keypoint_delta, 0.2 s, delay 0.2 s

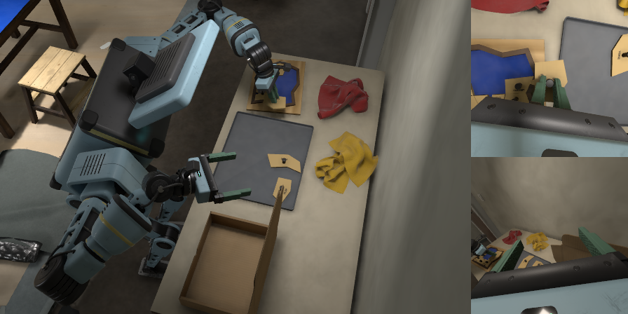R -26 970 632, 93 21 29, 31 -4 -95, 110. L 105 1284 1177, 30 94 -14, -38 -1 -92, 15. Base. Camera 2180, -3 82 58, 100 3 0

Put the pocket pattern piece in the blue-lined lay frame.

R500500500 L503500527524500545487499540 B500500500
